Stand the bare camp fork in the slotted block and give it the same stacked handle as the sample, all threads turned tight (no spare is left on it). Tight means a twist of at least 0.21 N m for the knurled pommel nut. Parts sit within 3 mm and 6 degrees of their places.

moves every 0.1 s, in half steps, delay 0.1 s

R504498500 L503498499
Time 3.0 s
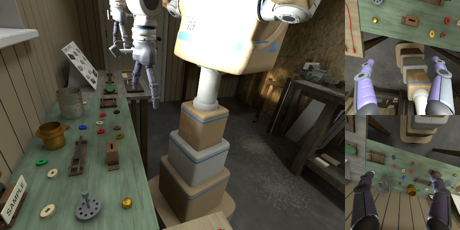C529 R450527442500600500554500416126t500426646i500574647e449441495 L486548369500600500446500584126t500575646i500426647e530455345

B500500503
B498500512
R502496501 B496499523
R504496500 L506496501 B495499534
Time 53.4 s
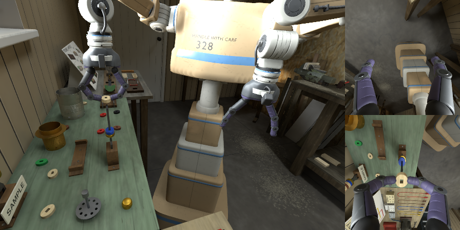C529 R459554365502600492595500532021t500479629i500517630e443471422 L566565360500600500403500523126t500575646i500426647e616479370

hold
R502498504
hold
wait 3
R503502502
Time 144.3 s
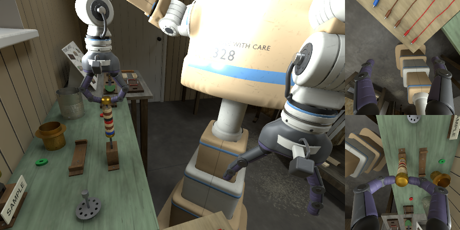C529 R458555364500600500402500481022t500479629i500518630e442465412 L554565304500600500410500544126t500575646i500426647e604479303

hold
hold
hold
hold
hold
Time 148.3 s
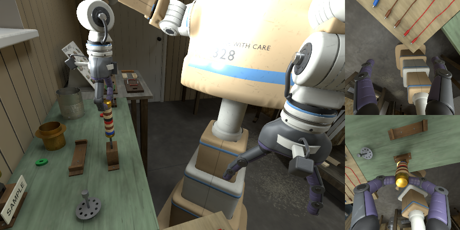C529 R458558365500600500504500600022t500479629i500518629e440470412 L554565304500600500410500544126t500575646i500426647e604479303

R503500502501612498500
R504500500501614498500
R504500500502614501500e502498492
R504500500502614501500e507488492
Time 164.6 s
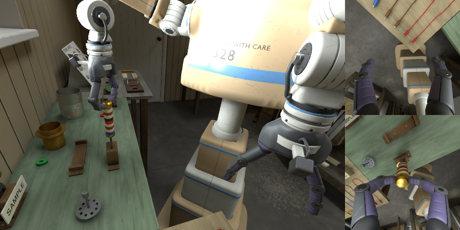C529 R459558365500600500529500596022t500480630i500518630e440469411 L554565304500600500410500544126t500575646i500426647e604479303

R503498502500608500500
R503498502500608500500
R503498502500606500500e500502496
R503498502500608500500
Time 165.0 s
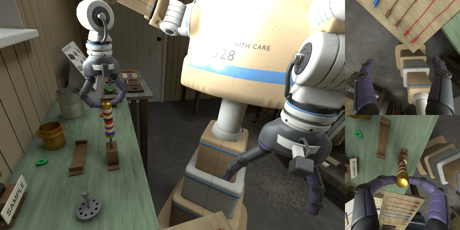C529 R459558364500600500589500546022t500480630i500518630e439472411 L554565304500600500410500544126t500575646i500426647e604479303

R502498501502606501500e506490494
R502498501502608501500
R503496499500608500500
R503498502500610500500e499504497
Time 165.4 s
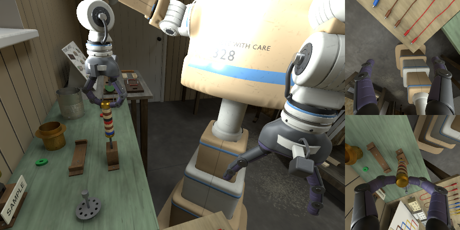C529 R459558364500600500596500471022t500480630i500518630e440470411 L554565304500600500410500544126t500575646i500426647e604479303

R503498502500608500500
R503496502500608500500
R502498501500606500500e503496495
R502498501500606500500e506488494
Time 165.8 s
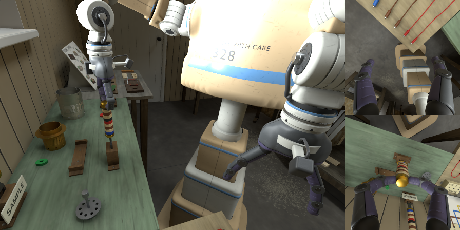C529 R459558365500600500546500411022t500480630i500518630e439472411 L554565304500600500410500544126t500575646i500426647e604479303

R503496502500608500500
R503498502500608500500
R503498502500608500500e500504496
R503498502500600500500
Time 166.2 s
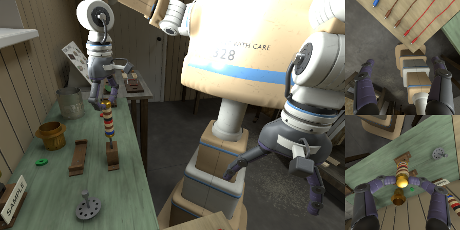C529 R459558364500600500470500405022t500480630i500518630e439471411 L554565304500600500410500544126t500575646i500426647e604479303

R503498502500562500500
R502498501500524500500
Rt500506497i500489495
Rt500504498i500493497
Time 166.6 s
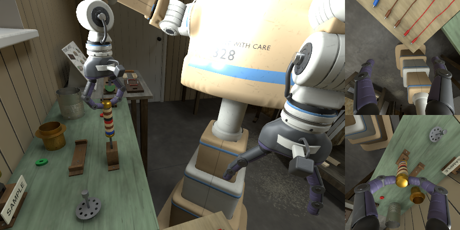C529 R458558364500600500436500423022t500480630i500518630e439471411 L554565304500600500410500544126t500575646i500426647e604479303

Rt500502499i500495499
R503496502499498502500t500501500i500498500
R503496502499496502500t500499500i500501500
R503498502500494500500t500497500i500503500
R503498502500484500500t500495500i500504499
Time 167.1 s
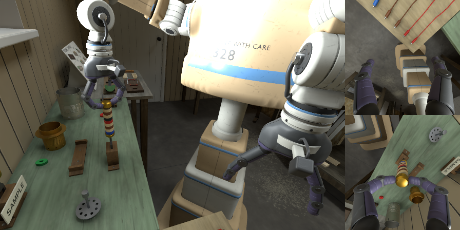C529 R458558364500600500438499422025t500478630i500520631e439471411 L554565304500600500410500544126t500575646i500426647e604479303

R503498502500450500500t500495500i500506499
R503496502500414500500t500498500i500505500
R504496500500398500500i500503500e506492494
R503496499500392500500
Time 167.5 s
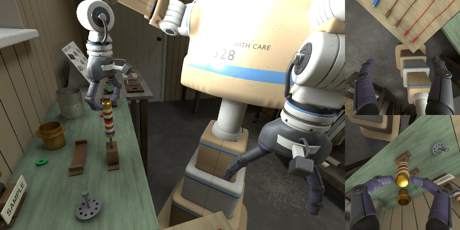C529 R459558365500600500477500403035t500474630i500525630e439471411 L554565304500600500410500544126t500575646i500426647e604479303

R503496499500394500500
R503498502500392500500e505490496
R503498502500392500500
R503496502499392502500
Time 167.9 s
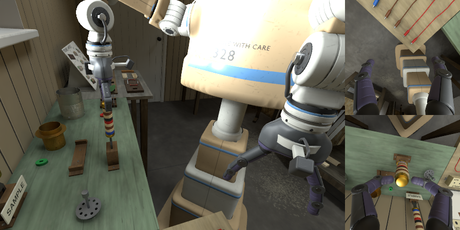C529 R459559364500600500553500415035t500474630i500526630e440470411 L554565304500600500410500544126t500575646i500426647e604479303

R503496502499394502500
R503496502500392500500
R502496501500394500500e506490494
R502498501500394500500
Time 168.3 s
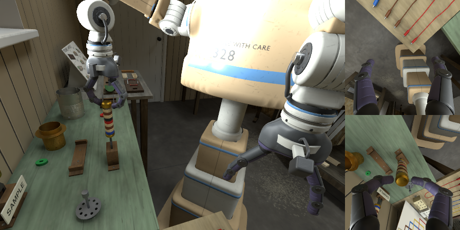C529 R459558364500600500598500478035t500474630i500526630e440469411 L554565304500600500410500544126t500575646i500426647e604479303

R503498502500394500500
R503496502500394500500
R503496502499394502500e507490495
R503496499499394502500e501502494
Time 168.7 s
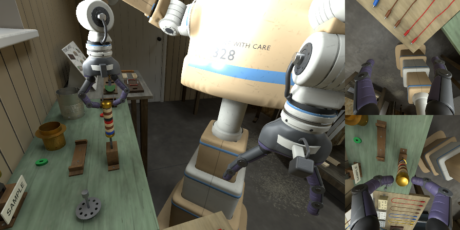C529 R458558364500600500585500553035t500474630i500526630e441467411 L554565304500600500410500544126t500575646i500426647e604479303

R504496500500392500500
R503498502500392500500
R502498501500394500500
R502496501500392500500
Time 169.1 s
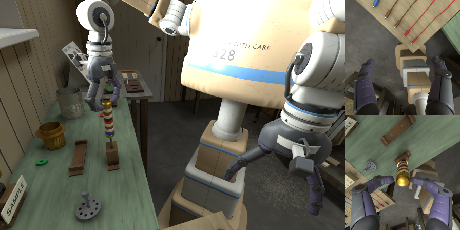C529 R459558364500600500522500598035t500474630i500526630e441467411 L554565304500600500410500544126t500575646i500426647e604479303

R503496502500394500500
R503498502500394500500
R503498502498392499500
R502496501498392499500
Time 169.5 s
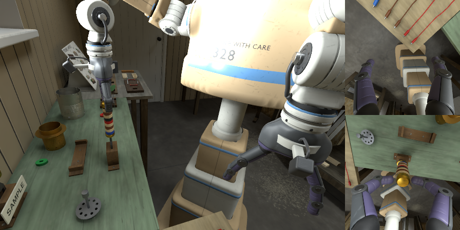C529 R459558364500600501446500584035t500474630i500526630e441467411 L554565304500600500410500544126t500575646i500426647e604479303

R502496501499394502500
R504496500499392502500
R504498500500392500500
R503498502500392500500e498508496
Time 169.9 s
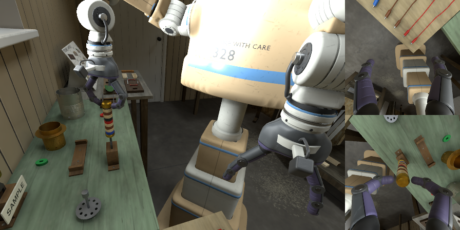C529 R459558364500600500403500523035t500474630i500526630e442466411 L554565304500600500410500544126t500575646i500426647e604479303

R501496503500390500500
R503496502500400500500
R503496502500438500500
hold
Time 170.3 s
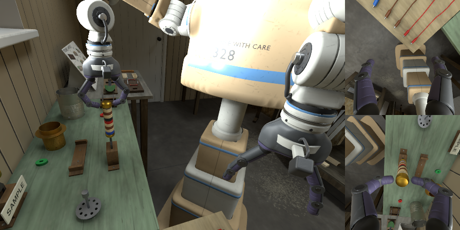C529 R459558364500600500413500451035t500474630i500526630e441467411 L554565304500600500410500544126t500575646i500426647e604479303

R502498501500496500500
hold
hold
R504496500500502500500t500507500i500494500
R506494501500504500500t500513500i500488500
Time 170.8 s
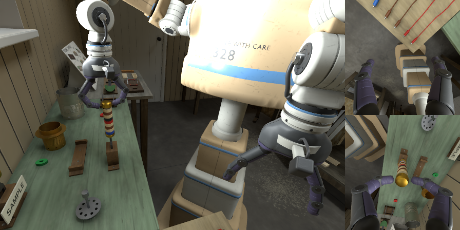C529 R458558364500600500415500447035t500474630i500526630e441467411 L554565304500600500410500544126t500575646i500426647e604479303

R504494500500508500500i500488500
R503496502500516500500t500498499i500499499
R502498501500550500500t500500497i500494495
R502498501500586500500t500504495i500489492
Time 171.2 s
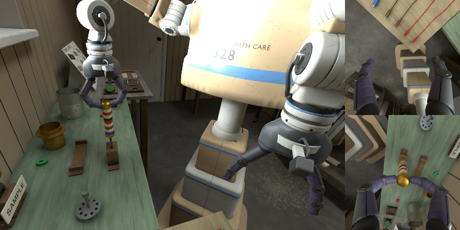C529 R459558364500600500412500453024t500481631i500521632e441467411 L554565304500600500410500544126t500575646i500426647e604479303

R503498502500602500500t500506496i500489494
R503496502500604500500t500508496i500488495
R503496502502608501500t500508497e500502496
R503496502501606503500
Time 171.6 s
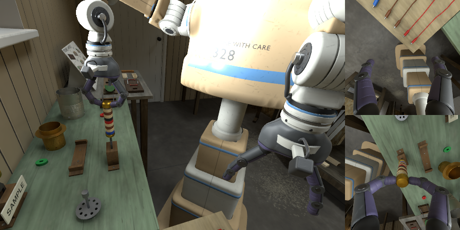C529 R459558364500600500402500520022t500480629i500519629e440469411 L554565304500600500410500544126t500575646i500426647e604479303

R504496500499608502500
R503496502500606500500i500488495
R503496502500608500500e500504496
R503496502500610500500
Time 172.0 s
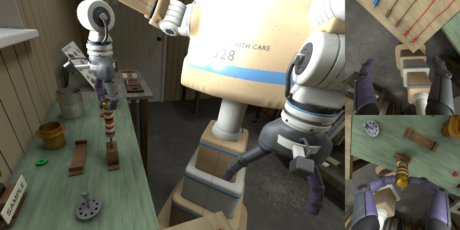C529 R459558364500600500444500583022t500481629i500519630e440470411 L554565304500600500410500544126t500575646i500426647e605479303

R504496500500606500500
R503498502500606500500
R502498501500608500500e501502494
R502498501500610500500
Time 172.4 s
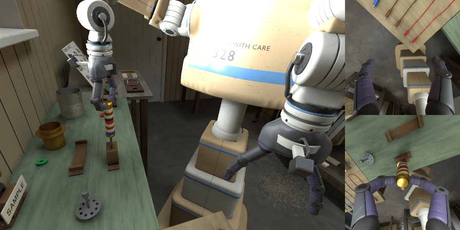C529 R459558364500600500519500598022t500481629i500519630e439472411 L554565304500600500410500544126t500575646i500426647e605479303

R504496500502610501500e505492491
R503496502502606501500
R503498502500608500500e503498495
R503498502500606500500
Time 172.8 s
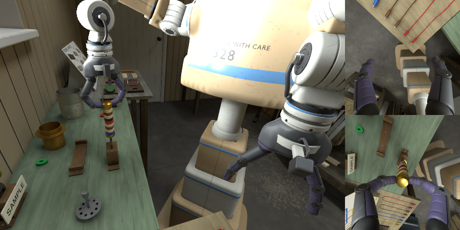C529 R459558364500600500584500555022t500481629i500519630e440471411 L554565304500600500410500544126t500575646i500426647e604479303

R502496501500606500500
R503496499500608500500
R503498502500608500500e505492496
R503498502500608500500
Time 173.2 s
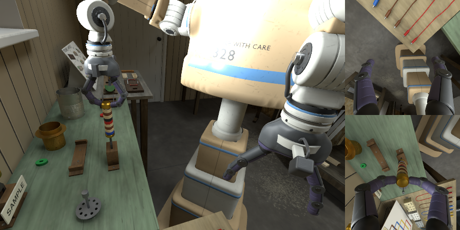C529 R459558364500600500598500480022t500481629i500519630e439472411 L554565304500600500410500544126t500575646i500426647e604479303

R503496502500606500500e505492496
R502498501500608500500
R502498501500608500500
R502498501500606500500
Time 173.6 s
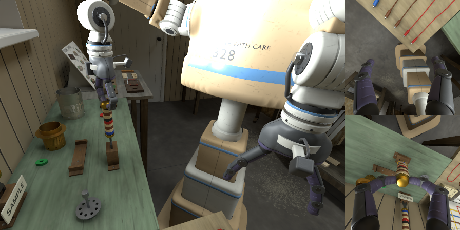C529 R459558364500600500563500422022t500481629i500519630e440470411 L554565304500600500410500544126t500575646i500426647e604479303

R504498500500608500500
R503496502500608500500e500504496
R503496502500608500500e505492496
R503498502500600500500e507486495
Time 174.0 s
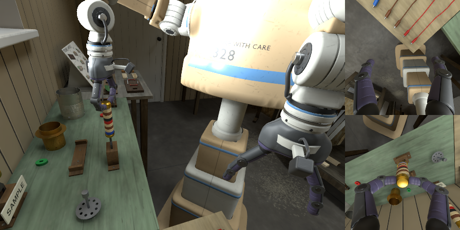C529 R459559364500600500489500401022t500481629i500519630e439472411 L554565304500600500410500544126t500575646i500426647e604479303

R503498502500562500500
hold
Rt500506497i500490495
R502496501500500500500t500503499i500494498
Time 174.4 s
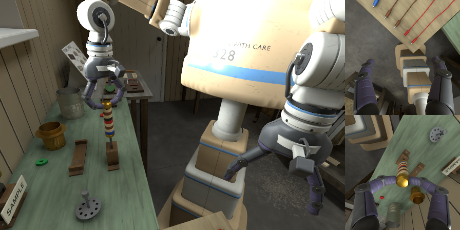C529 R459559364500600500437500423022t500481629i500519630e440471411 L554565304500600500410500544126t500575646i500426647e604479303

Ri500495498
Rt500502500i500496499
R503498502t500501499i500498499
R503498502500496500500t500499500i500501500
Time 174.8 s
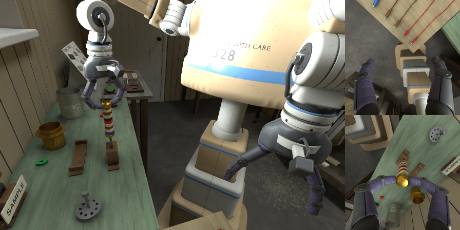C529 R459558364500600500437500423023t500480630i500519630e440470411 L554565304500600500410500544126t500575646i500426647e604479303

R503498502500492500500t500497500i500503500
R503498502500484500500t500495501i500505500
R503498502499452502500t500495500i500505500
R504496500499416502500t500497500
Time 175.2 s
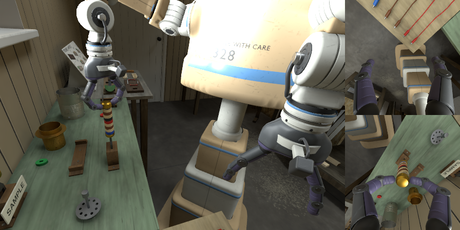C529 R459559365500600500445500416031t500476630i500523630e440471411 L554565304500600500410500544126t500575646i500426647e604479303

R503496499500398500500e506490494
R502496501500392500500
R503496502500392500500
R503496502500394500500
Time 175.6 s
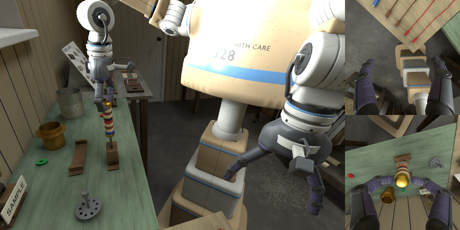C529 R459559364500600500517500401035t500474630i500526630e440469411 L554565304500600500410500544126t500575646i500426647e604479303

R502496501500394500500e506492494
R502498501500392500500
R504498500500394500500
R504496500500392500500
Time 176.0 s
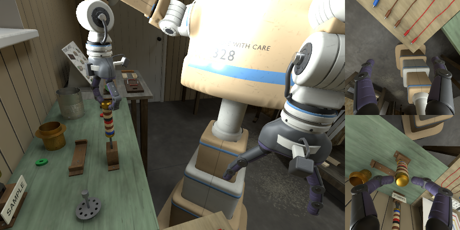C529 R458559364500600500582500442035t500474630i500526630e441468411 L554565304500600500410500544126t500575646i500426647e604479303

R503496502499394502500e506490494
R503496502499392502500
R503496502500392500500
R503498502500392500500e498510496
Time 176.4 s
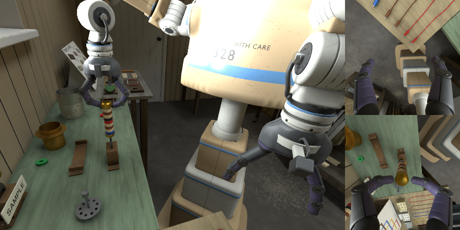C529 R459558364500600500599500516035t500474630i500526630e441466411 L554565304500600500410500544126t500575646i500426647e604479303

R502498501500392500500
R502498501500392500500
R503496502500392500500
R503496502499392502500e505490496
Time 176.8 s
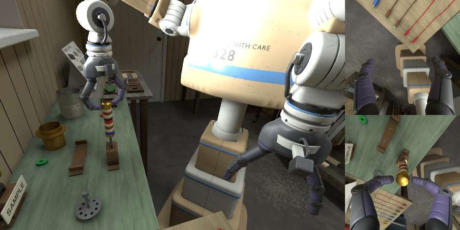C529 R458559364500600500557500582035t500474630i500526630e441468411 L554565304500600500410500544126t500575646i500426647e604479303

R503496502499394502500e500502496
R504496500500392500500
R502498501500394500500
R502498501500392500500
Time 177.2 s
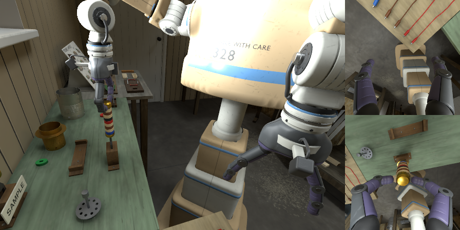C529 R459559364500600500493500600035t500474630i500526630e441467411 L554565304500600500410500544126t500575646i500426647e604479303

R503496502500394500500
R503496502500392500500
R503496502500390500500
R503498502498392499500
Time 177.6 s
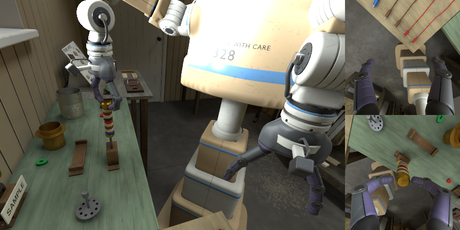C529 R459559365500600500418500558035t500474630i500526630e441467411 L554565304500600500410500544126t500575646i500426647e604479303

R503498499498392499500
R502496501500392500500
R503496502500394500500
R503496502500398500500
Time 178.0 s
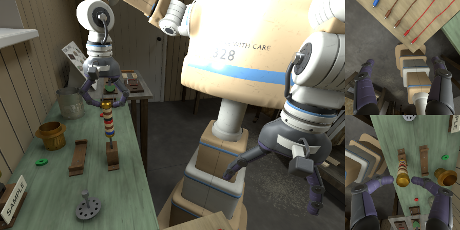C529 R459558364500600500402500482035t500474630i500526630e441467411 L554565304500600500410500544126t500575646i500426647e604479303

R502498501500436500500
hold
hold
R503496502
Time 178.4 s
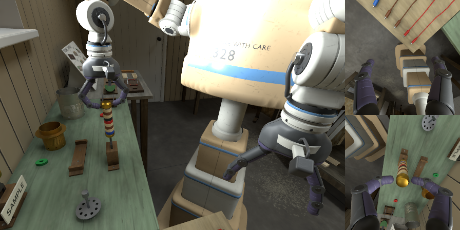C529 R458559364500600500415500447035t500474630i500526630e442466411 L554565304500600500410500544126t500575646i500426647e604479303

Rt500508500i500494500
Rt500514500i500488500
R503496502499504502500t500512500i500488500
R503496502499506502500t500498499i500499499
R502496501500516500500t500500497i500493495
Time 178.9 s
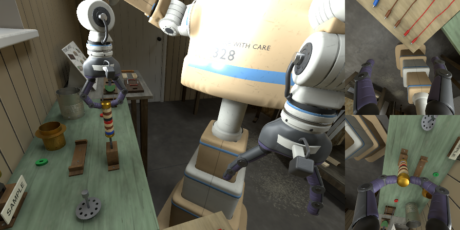C529 R459558365500600500414499448023t500482632i500522632e442466411 L554565304500600500410500544126t500575646i500426647e604479303

R502498501500550500500t500504495i500488492
R504498500500586500500t500507496
R504496500500602500500t500509496i500488495
R503494502500608500500e500502496
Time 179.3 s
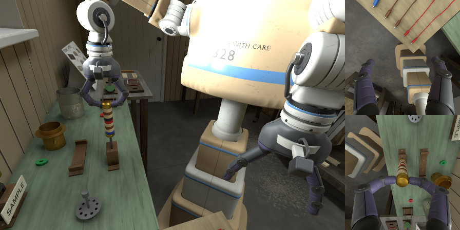C529 R459559364500600500401500489022t500480629i500519629e441467411 L554565304500600500410500544126t500575646i500426647e604479303

R503496502500608500500
R504496500500606500500
R503496502500608500500
R503496502500608500500
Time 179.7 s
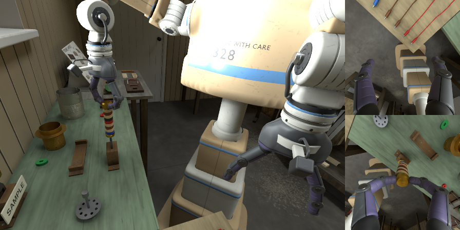C529 R459558364500600500422500563022t500481630i500519630e440468411 L554565304500600500410500544126t500575646i500426647e604479303

R503496502500608500500e503500495
R504496500502608501500
R504496500502608501500
R502496501500608500500
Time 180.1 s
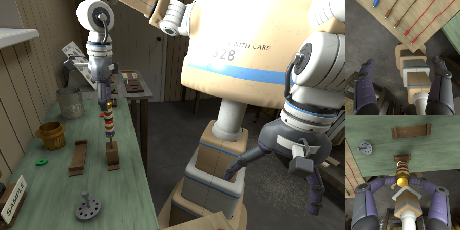C529 R459558364500600500490500599022t500481630i500519630e440469411 L554565304500600500410500544126t500575646i500426647e604479303

R502496501500608500500
R503498502500608500500
R503496502499606502500e500504496
R503496502502608501500
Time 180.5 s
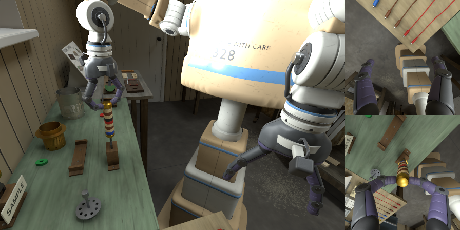C529 R459559364500600500564500577022t500481630i500519630e439472411 L554565304500600500410500544126t500575646i500426647e604479303

R504496500500606500500e504496493
R504496500500606500500e507486495
R503496502500608500500
R503496502500606500500
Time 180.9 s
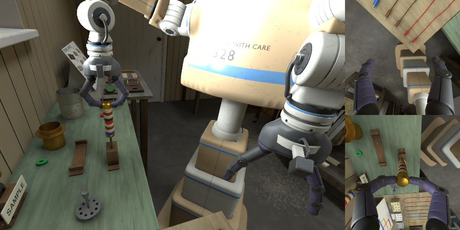C529 R459559364500600500598500519022t500481630i500519630e440471411 L554565304500600500410500544126t500575646i500426647e604479303

R502498501500606500500
R502498501500608500500e500502496
R503498502500608500500
R503496502500608500500e505492496
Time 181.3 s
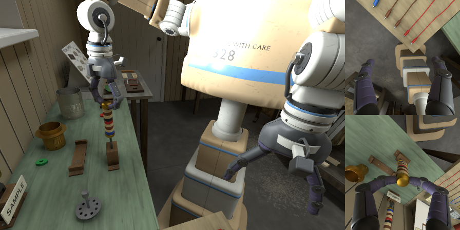C529 R459559364500600500577500437022t500481630i500519630e439472411 L554565304500600500410500544126t500575646i500426647e604479303

R503496502500608500500
R503496502500608500500e502498497
R502498501500606500500
R502498501500606500500
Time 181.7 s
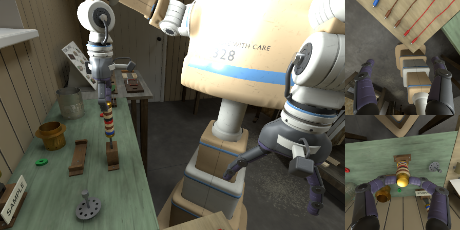C529 R459559365500600500510500401022t500481630i500519630e440471411 L554565304500600500410500544126t500575646i500426647e604479303

R503496502500610500500
R503496502500602500500e500502496
R504496500500564500500
R504496500500524500500
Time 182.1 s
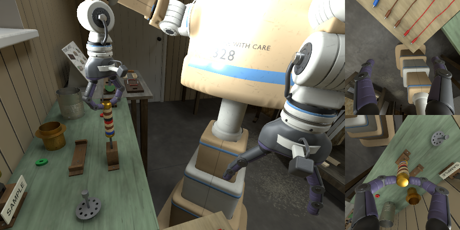C529 R459559365500600500445500416022t500481630i500519630e439472411 L554565304500600500410500544126t500575646i500426647e604479303

Rt500506497i500490496
Rt500504498i500494498
Rt500502499i500496499
R502498501500498500500t500501500i500498500
R502498501500496500500t500499500i500501500
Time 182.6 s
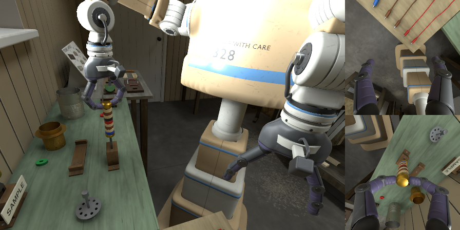C529 R459559364500600500437500423023t500480630i500520630e439472411 L554565304500600500410500544126t500575646i500426647e604479303

R503498502500492500500t500497500i500503500
R503498502499484502500t500495500i500505499
R503498502499448502500t500494501i500505500
R503496502500410500500t500497500i500503500
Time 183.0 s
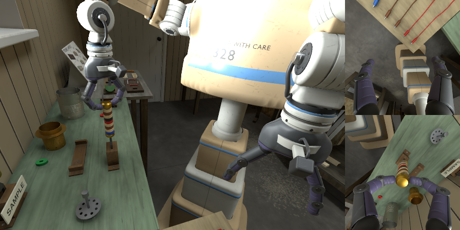C529 R459559364500600500442500419029t500477630i500522630e439472411 L554565304500600500410500544126t500575646i500426647e604479303

R503496502500392500500e505492496
R502496501500388500500
R502496501500386500500
R503496499500388500500e506492494
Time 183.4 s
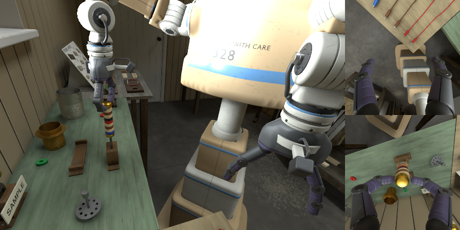C529 R459559365500600500501500400035t500474630i500525630e439471411 L554565304500600500410500544126t500575646i500426647e604479303

R503498502500388500500
R503498502500388500500
R503496502500386500500
R503496502499386502500e506490494
